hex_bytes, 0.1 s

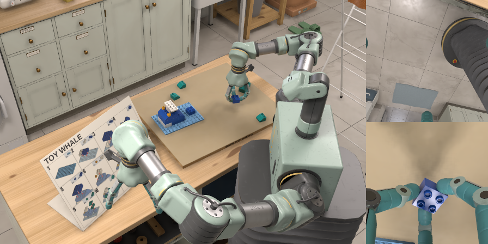R 240 1303 1547, 0 100 0, 23 0 -97, 27, tips 0 -18 144, 22 9 146, -21 8 145. L -126 1054 813, 0 100 0, 10 0 99, 142, tips 0 82 147, 71 -41 147, -71 -41 147. Base. Camera 2253, 1 68 73, 100 -1 0

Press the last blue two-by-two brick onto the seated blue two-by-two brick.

6B77E67E47FE80276BE99800800800800800800800800800800800800800800800000800800800800800800800800800800800800
